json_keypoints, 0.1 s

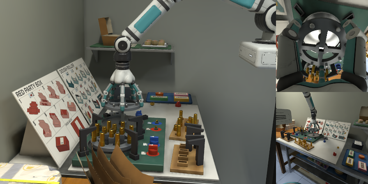R 683 96 143, -1 -1 -100, -69 73 0, 155, tips 0 -88 147, 80 -27 147, 49 68 148, -51 68 147, -83 -27 146. Base. Camera 497 1464 525, 9 -97 -24, -100 -9 2
{"arm": {"points": [684.5, 96.4, 262.6, 743.2, 32.1, 142.4, 623.2, 159.1, 142.9], "thumb": [0.0, -87.6, 146.7], "index": [80.4, -27.0, 146.6], "middle": [49.2, 67.6, 147.5], "ring": [-50.7, 68.0, 147.3], "little": [-82.6, -27.5, 146.4]}, "base": [0.0, 0.0, 0.000]}

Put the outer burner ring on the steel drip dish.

{"arm": {"points": [684.5, 95.5, 254.4, 738.5, 37.3, 133.9, 628.3, 153.5, 134.8], "thumb": [0.0, -61.9, 151.3], "index": [33.4, -8.5, 147.6], "middle": [20.7, 30.2, 149.5], "ring": [-21.6, 29.4, 149.5], "little": [-34.1, -10.4, 148.3]}, "base": [0.0, -0.2, 0.000]}
